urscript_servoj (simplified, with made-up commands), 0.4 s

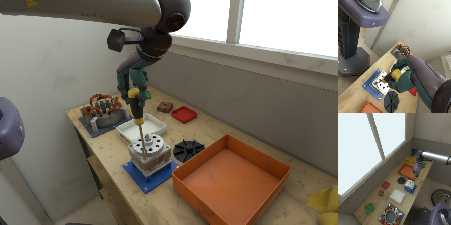R joints 78 55 66 77 -16 95 -116, 418 -248 1138, 0 0 -100, -20 98 0, 26, tips 15 25 125, 24 67 126, 6 65 125, -10 41 61, -22 40 56. Torso joints 797. Base. Camera 221 -652 1360, 51 69 -51, 78 -62 -5
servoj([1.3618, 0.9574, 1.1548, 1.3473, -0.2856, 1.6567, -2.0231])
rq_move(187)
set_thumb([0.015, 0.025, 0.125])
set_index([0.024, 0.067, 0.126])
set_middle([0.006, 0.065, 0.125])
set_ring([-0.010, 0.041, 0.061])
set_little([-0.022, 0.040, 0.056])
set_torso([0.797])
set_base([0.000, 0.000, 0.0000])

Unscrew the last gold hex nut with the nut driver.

servoj([1.5770, 0.7501, 1.1373, 1.5662, -0.0252, 1.1993, -1.5627])
rq_move(231)
set_thumb([0.017, 0.045, 0.120])
set_index([0.023, 0.056, 0.123])
set_middle([0.006, 0.057, 0.123])
set_ring([-0.010, 0.041, 0.058])
set_little([-0.021, 0.041, 0.053])
set_base([0.000, 0.000, -0.0001])
